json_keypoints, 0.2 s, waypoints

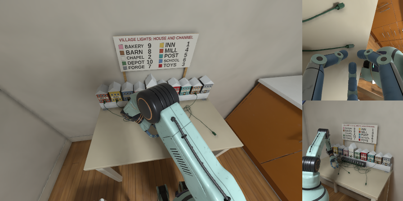R 366 100 869, -35 -72 -60, -89 7 44, 23, tips 0 -20 147, 17 10 147, -17 9 147. Base. Camera 54 199 1503, 69 -10 -71, -14 -99 0
{"arm": {"points": [408.4, 186.6, 941.2, 385.3, 98.8, 859.9, 346.8, 101.9, 878.9], "thumb": [0.0, -19.8, 146.5], "index": [16.7, 9.6, 146.6], "middle": [-16.9, 9.5, 146.7]}, "base": [0.0, 0.0, 0.000]}

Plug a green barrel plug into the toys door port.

{"arm": {"points": [408.4, 183.1, 924.8, 380.1, 95.8, 844.6, 342.2, 100.3, 864.6], "thumb": [0.0, -19.3, 146.3], "index": [16.5, 9.8, 146.5]}, "base": [0.2, 0.0, 0.000]}
